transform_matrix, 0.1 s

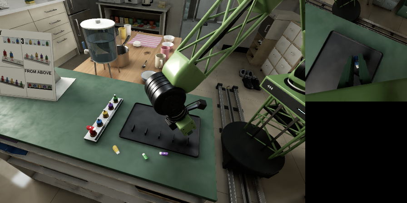R 808 154 42, -49 -1 -87, -18 98 9, 13. Base. Camera 1033 429 497, -19 -70 -69, -97 23 4
matrix: -0.851 -0.180 -0.493 0.808 -0.203 0.979 -0.007 0.154 0.484 0.094 -0.870 0.042; gripper: 0.013
base: 0.000 0.000 0.000

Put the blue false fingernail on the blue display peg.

matrix: -0.804 -0.456 -0.382 0.851 -0.478 0.878 -0.041 0.138 0.354 0.150 -0.923 0.045; gripper: 0.010
